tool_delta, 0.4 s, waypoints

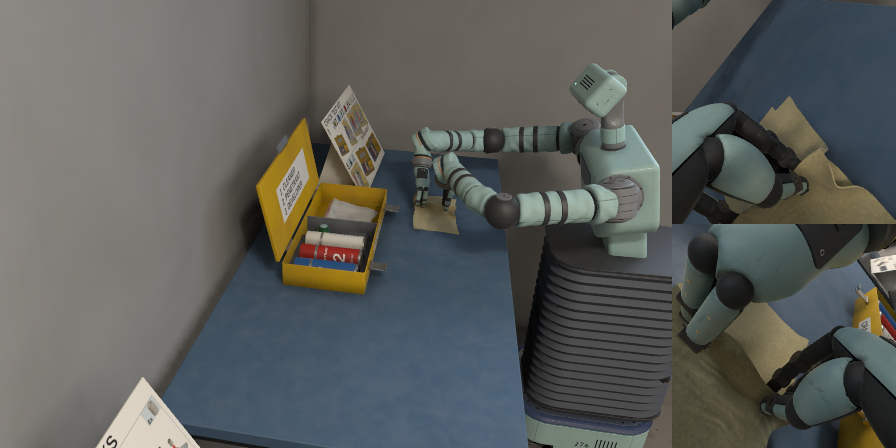R 294 913 1772, 0 100 0, -18 0 -98, 0, tips 13 31 105, 18 44 105, 2 42 104. L 372 913 1758, 0 100 0, -19 0 -98, 0, tips 12 -29 105, 18 -42 105, 4 -41 105. Base. Camera 946, 1 49 87, 100 -2 0

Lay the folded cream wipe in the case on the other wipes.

R496482374500500500500t504532483i498481489m503491495 L497480374500500500500t505466482i498520489m500512493 B500500500
